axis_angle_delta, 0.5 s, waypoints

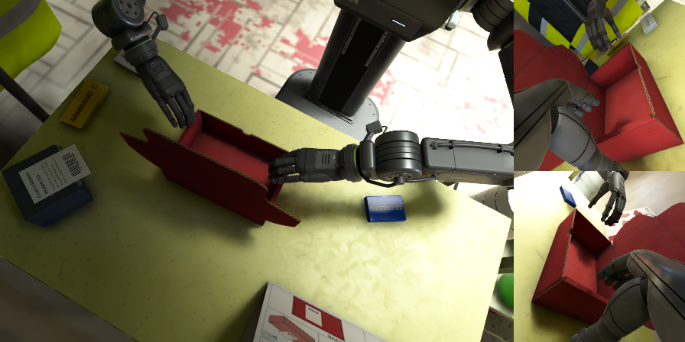R 535 -256 101, 18 21 -96, 23 94 24, 71, tips 12 -3 105, 18 81 106, 3 81 105, -10 81 102, -24 81 89. L 529 24 108, 16 -21 -97, -36 90 -25, 81, tips 12 9 103, 18 -87 105, 3 -88 105, -11 -88 102, -24 -87 86. Base. Camera 786 29 730, -33 -11 -94, -51 86 8

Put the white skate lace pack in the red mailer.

right position: -4.3 -9.4 -1.6; rotation: -0.03 0.21 -0.98 36.6; gripper: 7.1; thumb: 0.0 0.0 0.0; index: 0.0 0.0 0.0; middle: 0.0 0.0 0.0; ring: 0.0 0.0 0.1; little: 0.0 0.0 0.0
left position: -1.4 5.2 0.4; rotation: -0.03 0.31 0.95 36.9; thumb: 0.0 0.0 0.0; index: 0.0 -0.1 0.0; middle: 0.0 0.0 0.0; ring: 0.0 0.0 0.0; little: 0.0 0.0 0.0
base: 0.0 0.0 0.0
